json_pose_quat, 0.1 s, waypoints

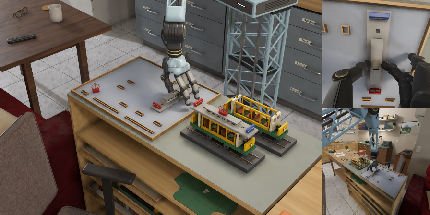R 663 294 903, 0 2 -100, -23 97 2, 24, tips 0 -25 175, 30 95 176, 0 22 178, -30 95 176. Camera 1609 1632 1957, -45 -69 -57, -83 56 -2
{"arm": {"position": [0.663, 0.294, 0.903], "rotation": [0.002, -0.116, 0.993, 0.010], "gripper": 0.024, "thumb": [0.000, -0.025, 0.175], "index": [0.030, 0.095, 0.176], "middle": [0.000, 0.022, 0.178], "ring": [-0.030, 0.095, 0.176]}}

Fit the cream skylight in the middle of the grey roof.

{"arm": {"position": [0.662, 0.294, 0.898], "rotation": [0.001, -0.116, 0.993, 0.010], "gripper": 0.010, "thumb": [0.000, -0.012, 0.171], "middle": [0.000, 0.001, 0.170]}}
